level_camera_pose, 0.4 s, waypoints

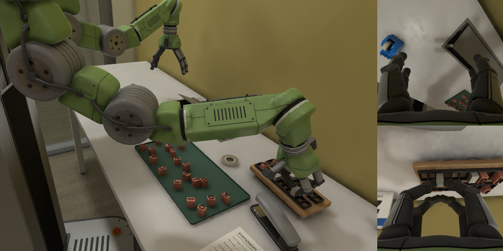R 312 433 512, 42 89 20, -44 0 90, 7, tips 18 -11 145, 18 12 145, -18 5 143, -18 -5 143. L -67 342 1149, 0 100 0, 95 0 -31, 126, tips 18 74 147, 18 -74 147, -18 -74 147, -18 74 147. Base. Camera 504, 3 48 88, 100 -6 0
R578608378542589520456500590007t500500500i500500500m500500500r500500500 L483585537500600500595500469126t500500500i500500500m500500500r500500500 B500500500

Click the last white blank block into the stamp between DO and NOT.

R578609378542589520456500590000t500521488i500469481m500475484r500524484
